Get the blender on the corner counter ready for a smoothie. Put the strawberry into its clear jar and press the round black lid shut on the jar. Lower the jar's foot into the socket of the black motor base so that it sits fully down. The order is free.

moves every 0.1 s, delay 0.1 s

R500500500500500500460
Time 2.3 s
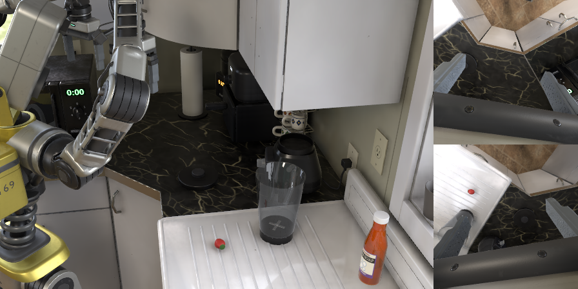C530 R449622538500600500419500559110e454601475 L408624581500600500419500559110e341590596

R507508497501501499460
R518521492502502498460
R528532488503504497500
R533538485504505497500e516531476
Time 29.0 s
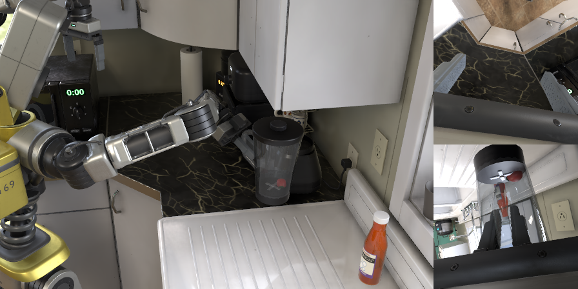C530 R528686562568553449560500580015e487637520 L408624581500600500419500559110e341590596

R489484519499484499500
R490484519500484499500
R489484519500484498500
R489484519499485498500
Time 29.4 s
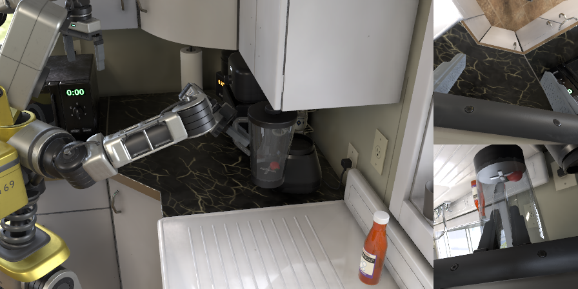C530 R523679571578553468538499593015e486633518 L408624581500600500419500559110e340590596

R490485517499487498500
R491488514500490498500
R495493507500494498500
hold
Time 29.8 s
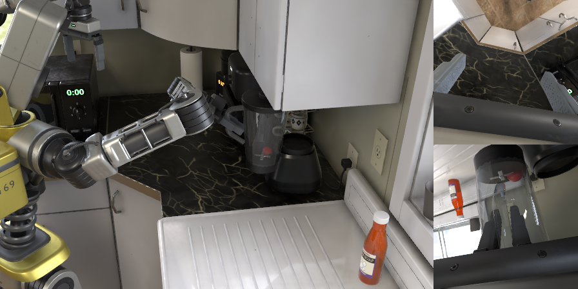C530 R518674578584553485518499598015e485630517 L408624581500600500419500559110e340590596

R500498500
hold
R500497501499499497500
R508493507499495497500
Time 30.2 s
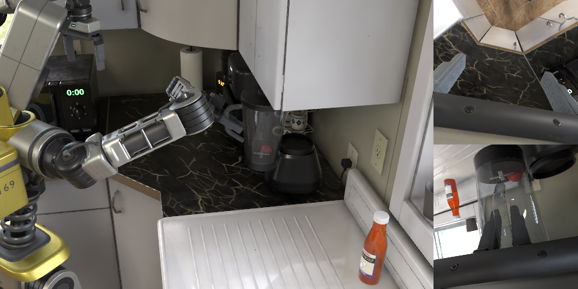C530 R518673579584553487516499599015e485630516 L408624581500600500419500559110e340590596

R517490514499490497500
R524489518499488496500
R527490519498488496500
R530493521499488496500
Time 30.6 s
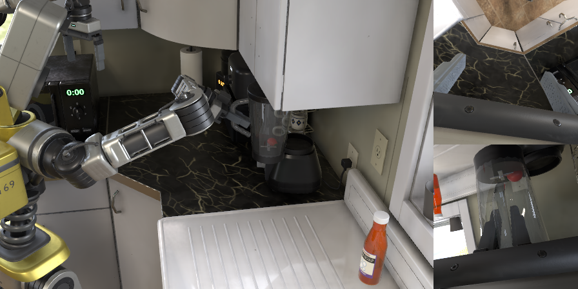C530 R525671584586550497503500600015e485630515 L408624581500600500419500559110e340590596

R533496523500488496500
R535498523500488496500
R533499522500489496500
R526501518501491495500
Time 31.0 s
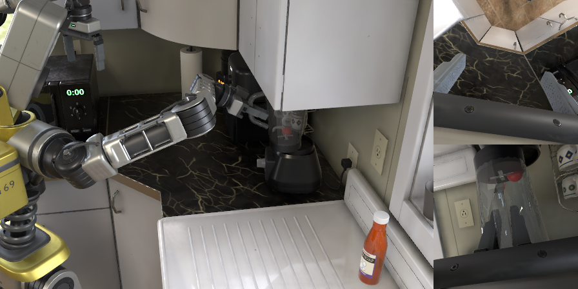C530 R539669594587548513485501599015e486633516 L408624581500600500419500559110e340590596

R517504514501493494500
R503507506501496494500e500502502
R492508500
R494506500500500500500
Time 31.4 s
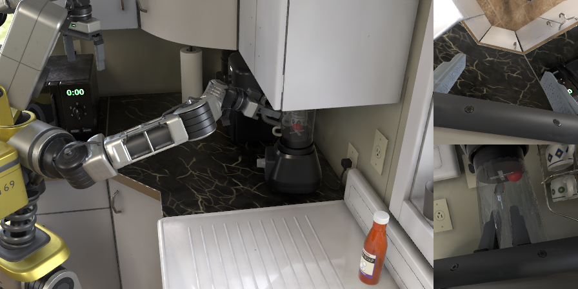C530 R547672600588542522474502597015e486635518 L408624582500600500419500559110e340590596

R503505501499500504500
R506504501499500507500
R506502501499500506500
R504500501
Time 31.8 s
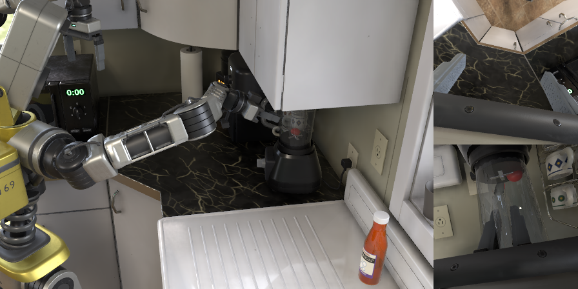C530 R547675601585548522474501597015e486636519 L408624581500600500419500559110e341590596

hold
R501501501500500499500
hold
R501502500500500501531
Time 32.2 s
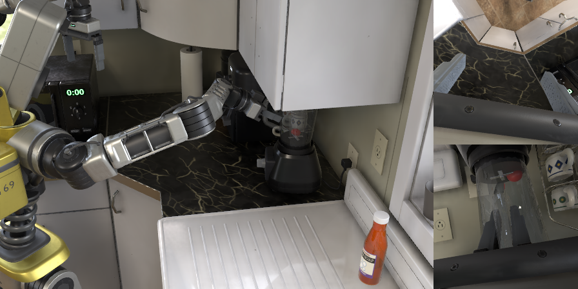C530 R548675601583551522474501597015e486636519 L408624581500600500419500559110e341590596

hold
hold
hold
R497499499
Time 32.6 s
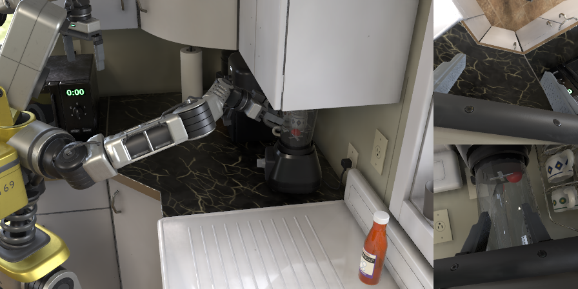C530 R548676601583551522474501597046e486636520 L408624581500600500419500559110e341590596

R487492497
R476485494500500500540
R467484493500500500540
R461486492500500500540
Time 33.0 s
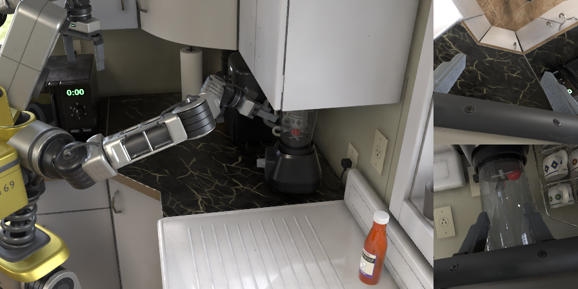C530 R541671599583551522474501596066e486634517 L408624581500600500419500559110e341590596

R456490490500500500518
R454493490
R460495491
R470497493
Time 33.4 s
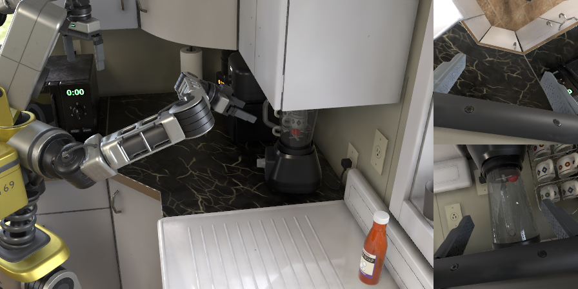C530 R522667594583551523473501596099e485630511 L408624581500600500419500559110e341590596

R484499496
R495500499
hold
hold
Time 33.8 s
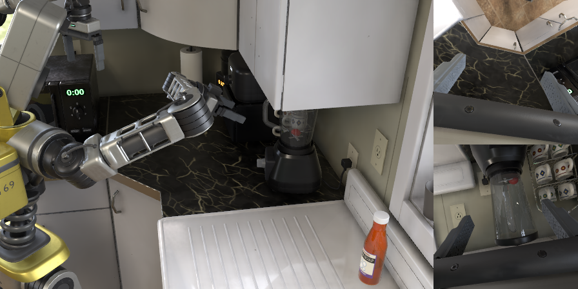C530 R516667592583551522474501596099e485628510 L408624581500600500419500559110e341590596

hold
hold
hold
hold
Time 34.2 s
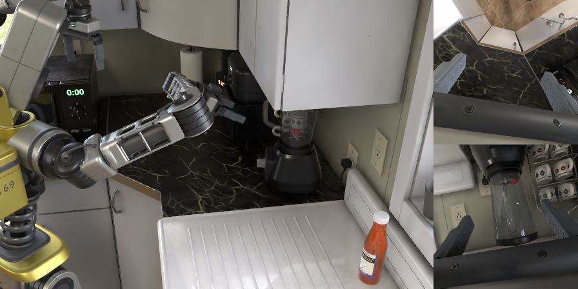C530 R516667593583551522474501596099e485628510 L408624581500600500419500559110e341590596

hold
hold
hold
hold
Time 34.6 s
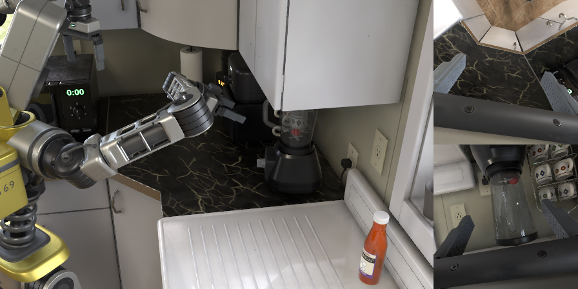C530 R516667593583551522474501596099e485628510 L408624581500600500419500559110e341590596

done
